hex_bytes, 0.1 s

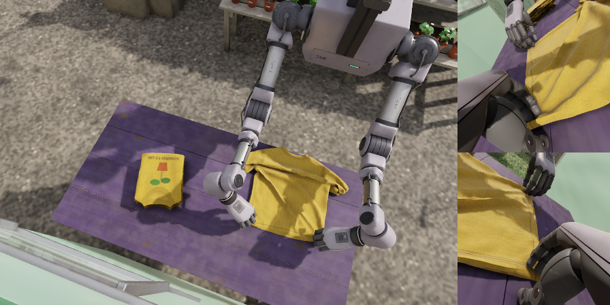R 77 1120 243, 8 100 -6, 79 -10 -61, 31, tips 16 22 125, 22 68 125, 5 67 125, -13 68 122, -33 69 110. L 372 1120 157, -10 99 0, 99 10 -2, 30, tips 15 -23 125, 22 -68 125, 5 -68 125, -13 -68 121, -33 -68 109. Base. Camera 1138, 1 91 41, 100 -1 0

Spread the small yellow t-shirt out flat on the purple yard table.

800800800800800800C8B8008108047FE7EF8008007EE8008027EF8008047EE8007FF7FF7FA800800800CA38008008007FE81180080081880080180E800800800800800800800
